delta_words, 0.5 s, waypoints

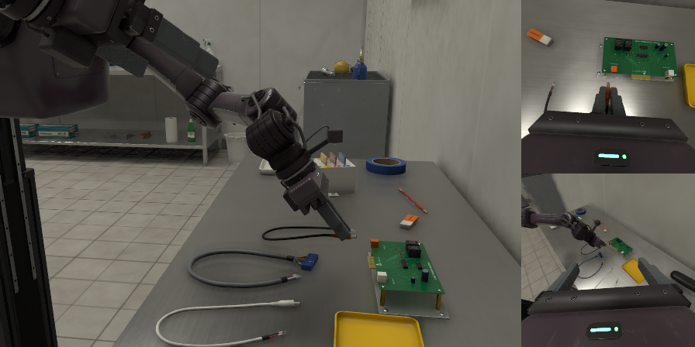R -95 28 494, 62 50 60, 71 -4 -70, 110. L 142 326 769, 60 79 -10, -16 0 -99, 9. Camera 1201, 0 28 96, 100 0 0

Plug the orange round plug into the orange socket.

R away 1 tipaway 0 L right 17 down 6 near 11 ccw 1 close 9
